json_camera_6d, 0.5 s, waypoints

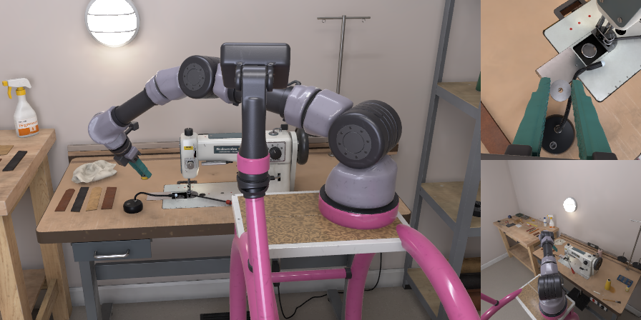R -317 42 1686, 34 57 75, 80 24 -54, 24. Camera 822, 0 -92 -40
{"arm": {"position": [-0.317, 0.042, 1.686], "rotation": [0.487, -0.788, 0.377, 0.805, 0.238, -0.544], "gripper": 0.024}}

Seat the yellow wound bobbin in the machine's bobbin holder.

{"arm": {"position": [-0.248, 0.064, 1.729], "rotation": [0.690, -0.702, 0.178, 0.540, 0.335, -0.772], "gripper": 0.021}}
